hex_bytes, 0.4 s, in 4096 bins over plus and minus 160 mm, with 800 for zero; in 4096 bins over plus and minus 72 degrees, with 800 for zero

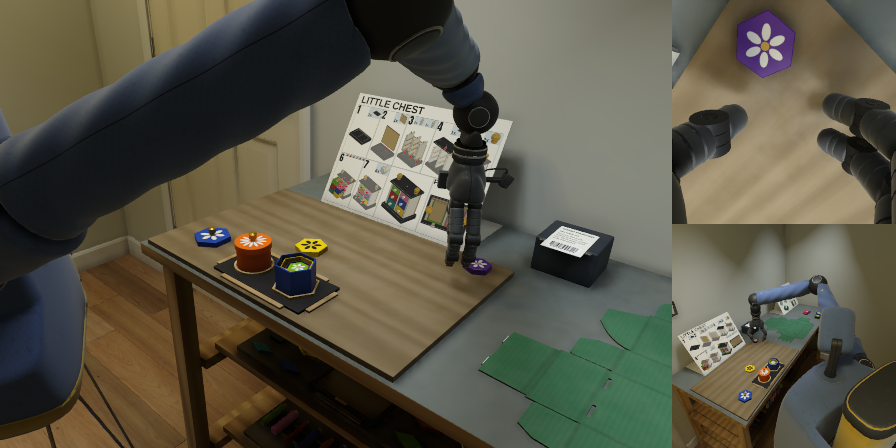R 241 475 916, -1 100 1, -7 1 -100, 56, tips 0 -40 177, 15 38 178, -15 38 178. Base. Camera 545, 1 42 91, 100 -2 0

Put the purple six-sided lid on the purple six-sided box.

A2E75186B80080085BA13800800800800800800800800800800800800
